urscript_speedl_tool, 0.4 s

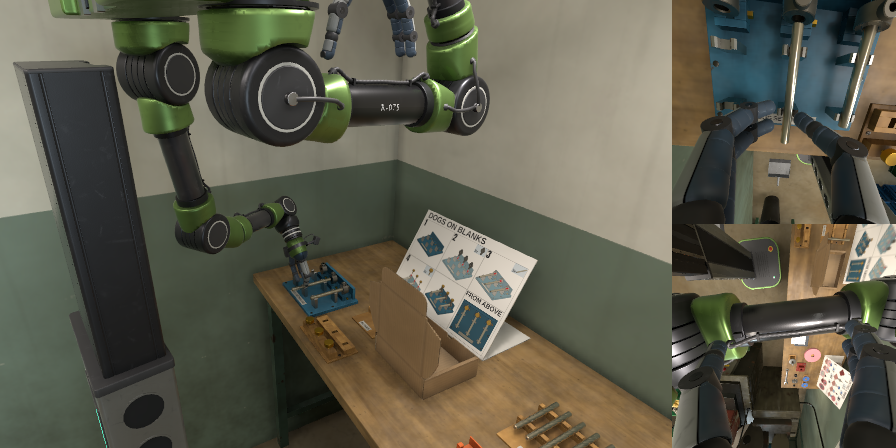R 49 11 684, 0 100 0, 80 0 60, 126, tips 0 -75 146, 12 74 147, -12 74 147. L -108 719 1240, 14 99 7, 48 0 -88, 20, tips 0 20 146, 12 -18 147, -12 -18 146. Base. Camera 1642, 0 39 92, 100 0 0

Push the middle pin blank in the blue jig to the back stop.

speedl(in_tool([0.000, -0.002, 0.000, 0.00, 0.00, 0.00]), a=5) # right
rq_move(0) # right
set_thumb([0.000, 0.000, 0.000]) # right
set_index([0.000, 0.000, 0.000]) # right
set_middle([0.000, 0.000, 0.000]) # right
speedl(in_tool([-0.100, -0.022, 0.028, 0.01, -0.02, 0.02]), a=5) # left
rq_move(214) # left
set_thumb([0.000, 0.000, 0.000]) # left
set_index([0.000, 0.000, 0.000]) # left
set_middle([0.000, 0.000, 0.000]) # left
set_base([0.000, 0.000, 0.000])
